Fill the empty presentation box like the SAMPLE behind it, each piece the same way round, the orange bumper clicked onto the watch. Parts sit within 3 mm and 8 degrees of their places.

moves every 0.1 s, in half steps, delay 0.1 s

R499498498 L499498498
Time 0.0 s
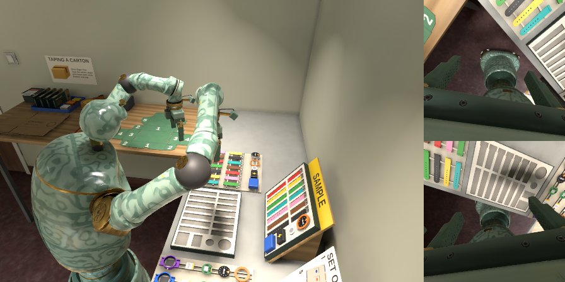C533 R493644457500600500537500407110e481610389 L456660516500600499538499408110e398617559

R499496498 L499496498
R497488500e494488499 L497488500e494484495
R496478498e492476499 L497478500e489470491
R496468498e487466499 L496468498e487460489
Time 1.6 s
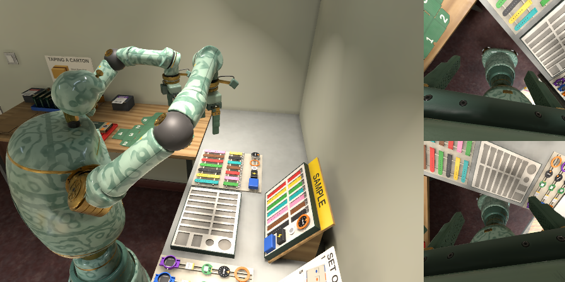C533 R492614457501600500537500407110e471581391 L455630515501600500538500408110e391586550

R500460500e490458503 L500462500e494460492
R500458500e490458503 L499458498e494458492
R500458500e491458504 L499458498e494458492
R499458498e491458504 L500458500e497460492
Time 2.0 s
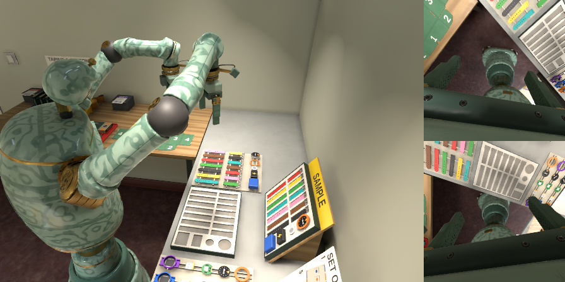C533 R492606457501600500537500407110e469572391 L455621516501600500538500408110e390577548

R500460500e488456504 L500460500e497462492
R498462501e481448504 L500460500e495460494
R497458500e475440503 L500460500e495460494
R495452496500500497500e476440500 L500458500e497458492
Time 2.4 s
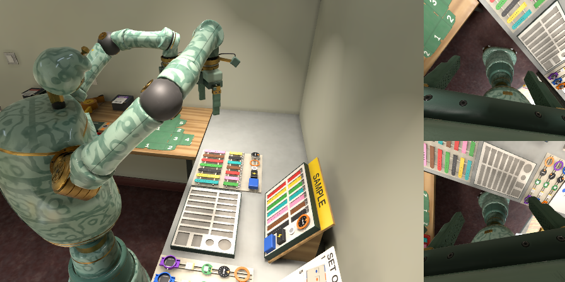C533 R492597457501600500537500407110e466562392 L456613516501600500538500408110e390569546

R492448496e482446496 L500456500e497458492
R491446494502500499500e486450495 L499456498e496458495
R492446496502500499500e488450494 L500458500498500501500e496458495
R492446496500500497500e488450494 L500458500e498456494
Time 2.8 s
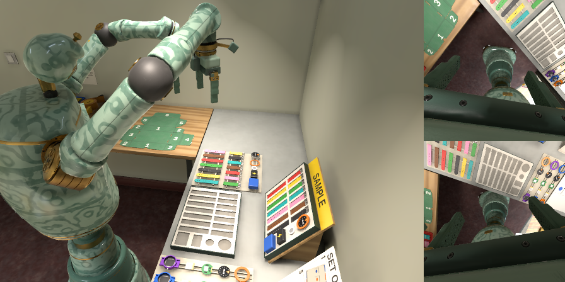C533 R491586456502600501537500407110e462550392 L456604516501600500538500408110e389560545

R492454496500500497500e493456493 L500464500e498460497
R495466496e497462492 L500472500e499466498
R498476497e496474495 L500480500e499478498
R499486498e499490498 L500490500
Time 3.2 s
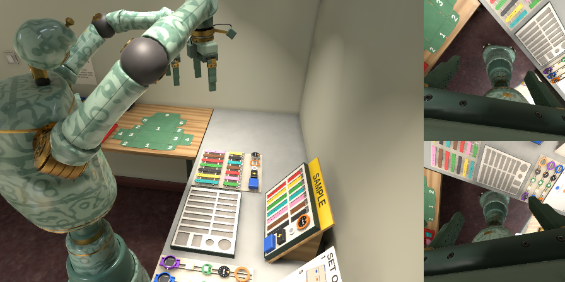C533 R490577456503600502537500407110e460540390 L456597516500600499538499408110e389551544

Re499498498
hold
hold
hold
B500500498
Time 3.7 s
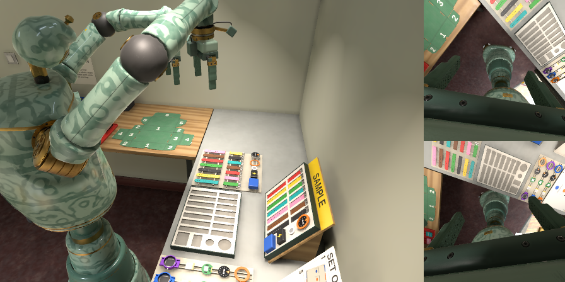C533 R490576456503600502537500407110e460538390 L456596516500600499538499408110e389550544

B502502491
B504504482
B505506472
B507507463
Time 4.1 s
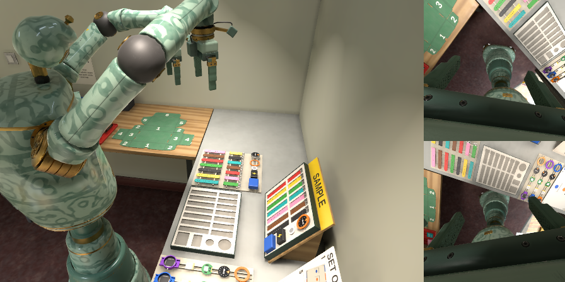C533 R490576454503600502536500407110e459538389 L457596515500600499537499407110e392550544

B509508455
B511510448
B512511441
B513512434
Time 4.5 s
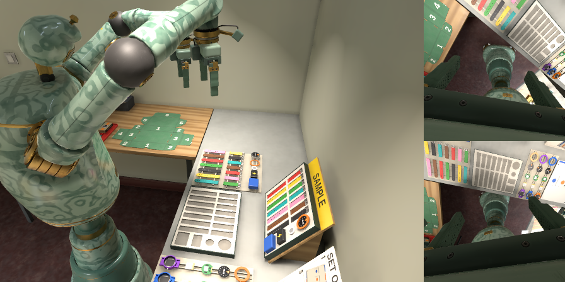C533 R493576442504600501522500403110e454538382 L469596507500600499524499403110e408550545

B514513430
B515514426
B516515420
B517515418
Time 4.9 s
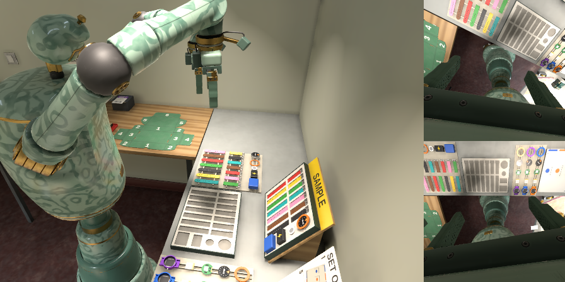C533 R495576424504600500502500400110e444538373 L485596492500600499503499400110e432550542

R500500500 B517515418
B517516417
B517516417
B517515420
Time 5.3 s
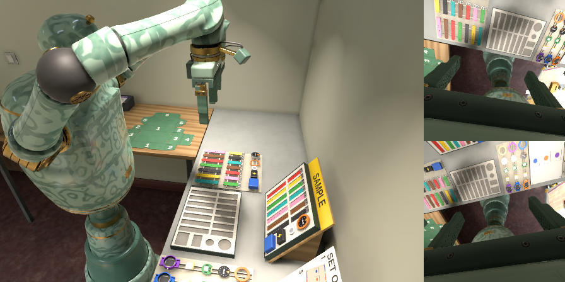C533 R492576402504600499477500403110e430538366 L499596471500600499478499402110e460550532

B516514424
B515513427
B513512433
B512511439
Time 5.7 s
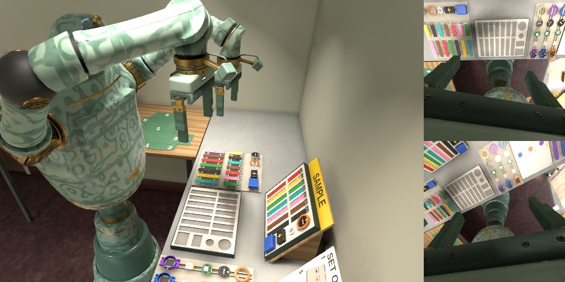C533 R484576383503600499455500411110e416538362 L507596448500600499456499410110e483550517

B511511445
B510509453
B508508460
B506506469
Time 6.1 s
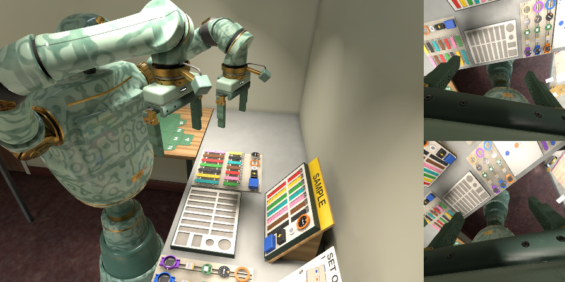C533 R476576371503600498441500419110e405538361 L509596431500600500442499419110e497550503

B504504478
B502502488
hold
hold
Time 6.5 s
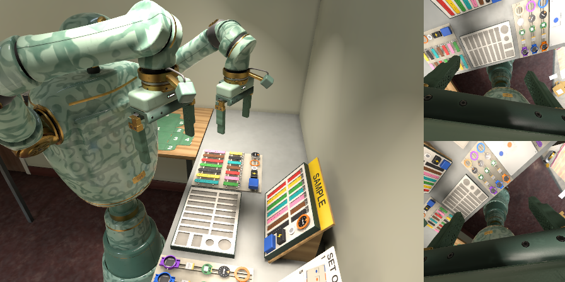C533 R472576366503600498435500424110e400538361 L509596424500600500436499423110e502550496

hold
hold
hold
L498516518
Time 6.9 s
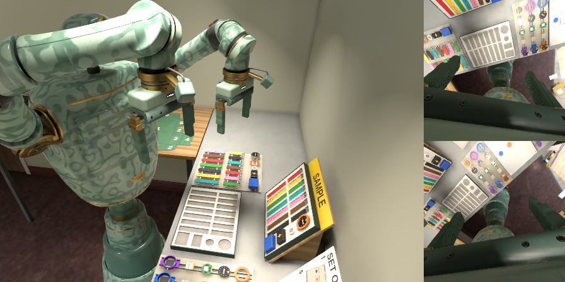C533 R472576366503600498435500424110e400538362 L509596424500600500436499423110e502550496

L498534538
L500550559500496500500
L501560570500492500500
L500568579500488500500
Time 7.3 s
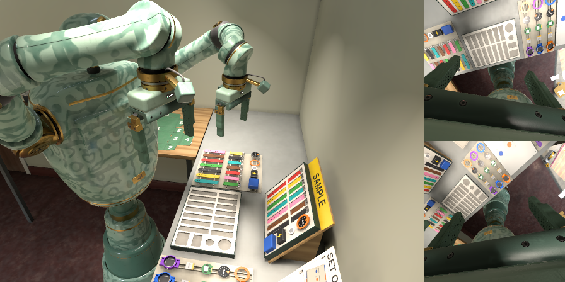C533 R472576366503600498435500424110e400538362 L509602431500600499437499422110e505552504

L498572583500488500500
L497576586501488502500
L497576586501488502500
L499574584500488500500
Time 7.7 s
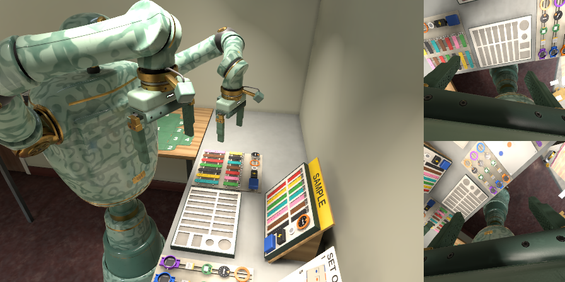C533 R472576366503600498435500424110e400538362 L509620451500600499445499416110e509561521

L498574583500490500500
L496576584501490502500
L495574585503488500500
L495574585502488499500
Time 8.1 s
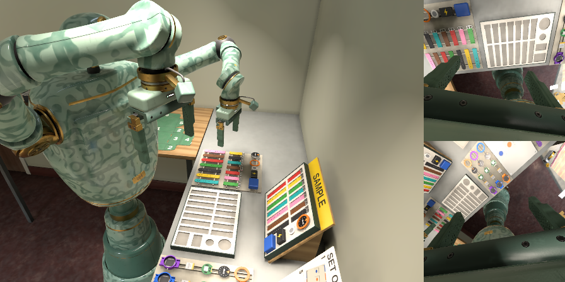C533 R472576366503600498435500424110e400538362 L509635466500600499451499413110e508572539

L494574583500488500500
L492574582500488500500
L491574583500488500500
L488574583501488502500
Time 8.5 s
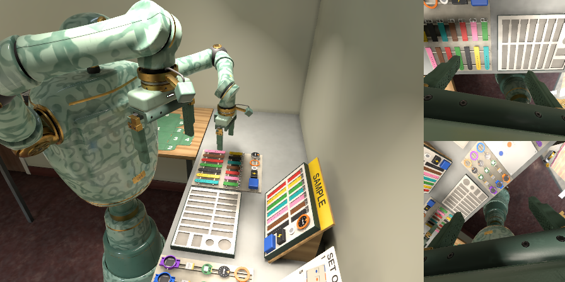C533 R472576366503600498435500424110e400538362 L508653487500600499460499408110e501585556

L488576583503488500500
L487574581502488499500
L482574582500488500500
L481572580500488500500e437516546
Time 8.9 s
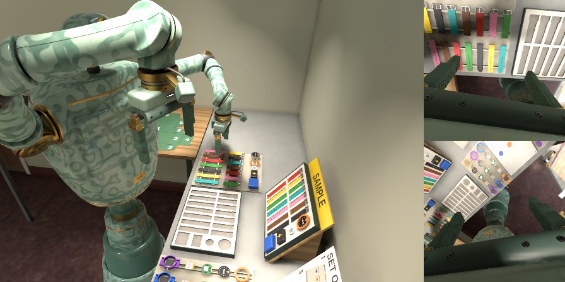C533 R472576366503600498435500424110e400538362 L506668502500600500468500405110e488596571

L478576582502488499500e441502538
L475576582502488499500e448494530
L473570576500488500500e458490523
L470564571500490500500e470484517
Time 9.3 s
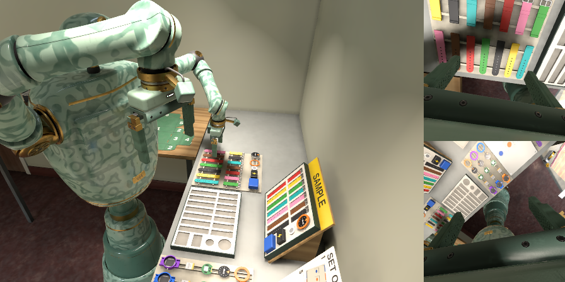C533 R472576366503600498435500424110e400538362 L501686522500600500477500403110e475597579

L471556563502492499500e480482507
L478544548e492484503
L485532533e498492501
L490516517e498496501
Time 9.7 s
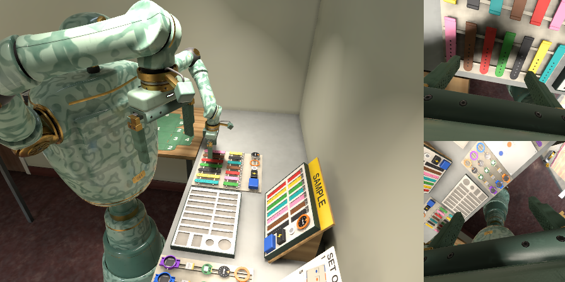C533 R472576366503600498435500424110e400538361 L496697533500600500482500402110e470594581

hold
hold
hold
L503506508500500500460
L507518513500500500460
